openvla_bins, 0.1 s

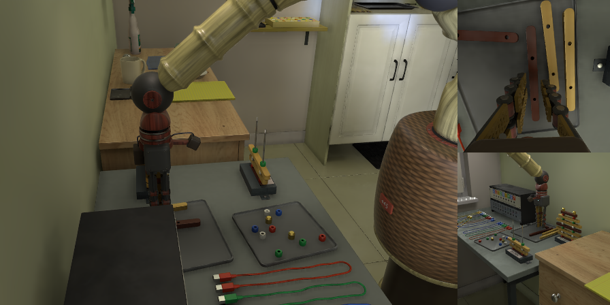R -156 129 918, -2 89 46, -22 -46 86, 23. Base. Camera 1384, 3 -89 -46

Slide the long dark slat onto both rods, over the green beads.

128 130 129 128 127 128 44 128 128 128
